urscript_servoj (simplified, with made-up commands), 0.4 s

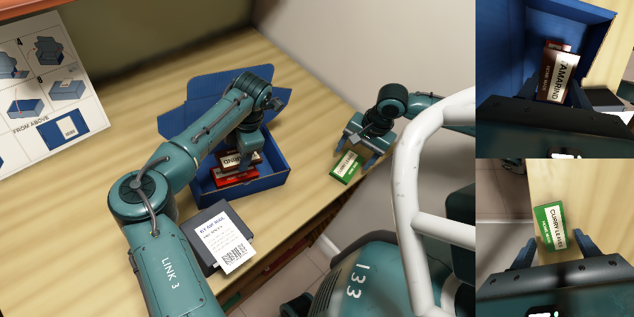R joints 54 75 -67 114 77 -82 -75, 384 -357 50, 1 0 -100, 92 38 2, 75. L joints 80 1 -85 68 79 -91 -32, 494 -53 94, 0 0 -100, -99 15 0, 57. Torso joints 377. Base. Camera 113 270 758, 45 -39 -80, -50 -85 13
right: servoj([0.9448, 1.3080, -1.1714, 1.9822, 1.3398, -1.4287, -1.3064])
right: rq_move(82)
left: servoj([1.3988, 0.0155, -1.4806, 1.1851, 1.3780, -1.5860, -0.5568])
left: rq_move(122)
set_torso([0.377])
set_base([0.000, 0.000, 0.0000])

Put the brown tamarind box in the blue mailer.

right: servoj([0.8901, 1.2853, -1.2078, 1.9532, 1.2844, -1.3550, -1.2899])
right: rq_move(97)
left: servoj([1.3290, -0.0009, -1.5525, 1.1270, 1.3429, -1.4838, -0.5823])
left: rq_move(125)
